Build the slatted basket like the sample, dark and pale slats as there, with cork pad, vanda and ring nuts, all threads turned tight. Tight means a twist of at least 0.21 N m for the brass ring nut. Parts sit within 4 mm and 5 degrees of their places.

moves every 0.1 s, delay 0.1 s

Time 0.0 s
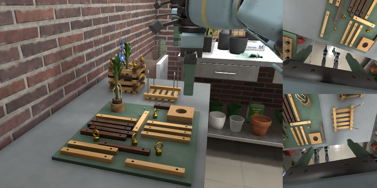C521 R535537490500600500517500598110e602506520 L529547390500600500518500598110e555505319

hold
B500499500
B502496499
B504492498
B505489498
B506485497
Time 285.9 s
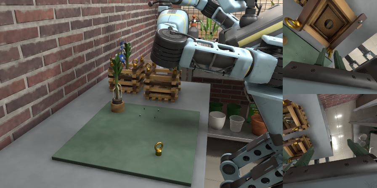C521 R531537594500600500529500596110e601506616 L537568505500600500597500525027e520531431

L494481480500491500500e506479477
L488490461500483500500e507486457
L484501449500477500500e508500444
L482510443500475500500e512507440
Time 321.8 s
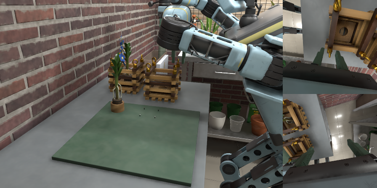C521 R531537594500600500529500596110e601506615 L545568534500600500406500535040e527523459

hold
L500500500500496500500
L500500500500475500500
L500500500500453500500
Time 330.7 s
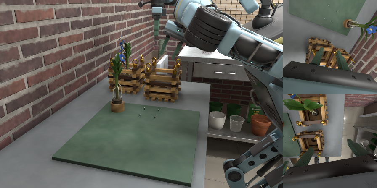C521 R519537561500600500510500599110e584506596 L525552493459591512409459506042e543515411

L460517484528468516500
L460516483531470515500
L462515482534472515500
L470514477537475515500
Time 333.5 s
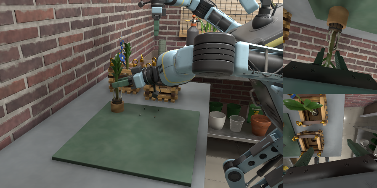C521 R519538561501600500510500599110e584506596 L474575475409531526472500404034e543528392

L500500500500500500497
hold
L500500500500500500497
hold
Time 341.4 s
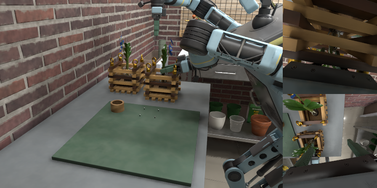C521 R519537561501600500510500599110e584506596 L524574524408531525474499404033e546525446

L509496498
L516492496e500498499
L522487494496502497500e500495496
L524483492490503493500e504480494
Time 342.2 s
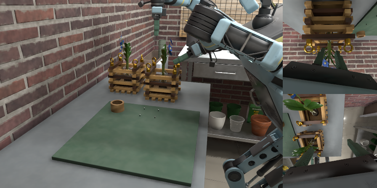C521 R519537561500600500510500599110e584506596 L539563519418553523462480410033e548514441

L538501485474519477500
L542507484476522477500
L543508483478524476500
L545506483480525475500
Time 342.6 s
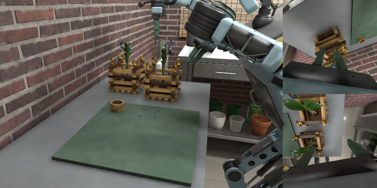C521 R519537561500600500510500599110e584506596 L558563512452586514425467442033e547511436

L545504483483525475500
L537503487488521479500
L519502493494512489500
L505501498
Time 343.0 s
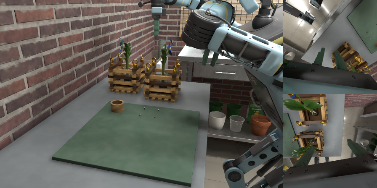C521 R519537561500600500510500599110e584506596 L574564505485599505404486477033e545517436

hold
L500501500500499499500
hold
hold
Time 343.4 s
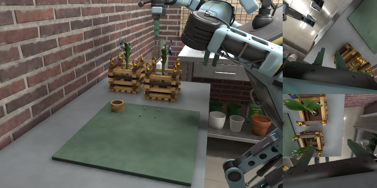C521 R519537561500600500510500599110e584506596 L575564505486599504403488478033e544518436

hold
hold
hold
hold
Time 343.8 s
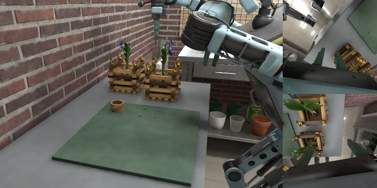C521 R519537561500600500510500599110e584506596 L575564505486599504403488478033e544518436

hold
hold
hold
hold
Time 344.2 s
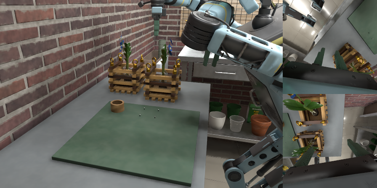C521 R519537561500600500510500599110e584506596 L575564505486599504403488478033e544518436

done
